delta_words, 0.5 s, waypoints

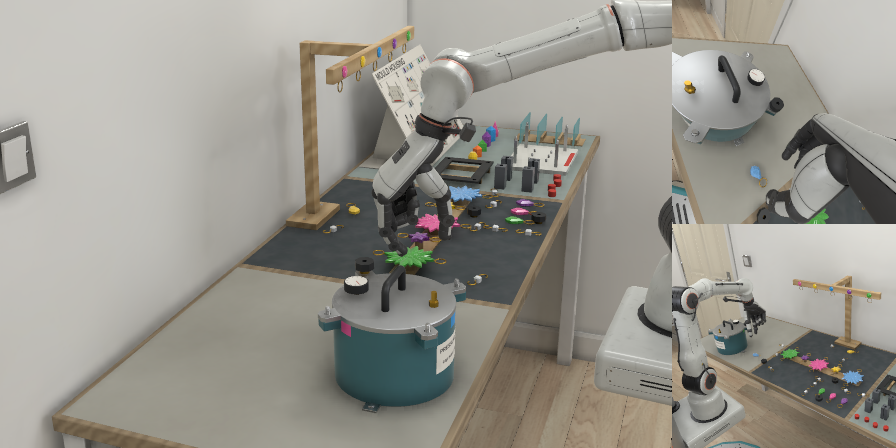R 139 633 1491, 30 95 9, -95 31 -10, 37, tips 21 27 176, 21 107 178, 9 61 105, -14 57 94, -30 55 85. Base. Camera 790, -1 37 93, 100 3 0

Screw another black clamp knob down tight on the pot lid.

R right 71 down 70 away 74 tipnear 9 ccw 25 tipleft 16t500500500i500500500m500500500r500500500l500500500 B500500500
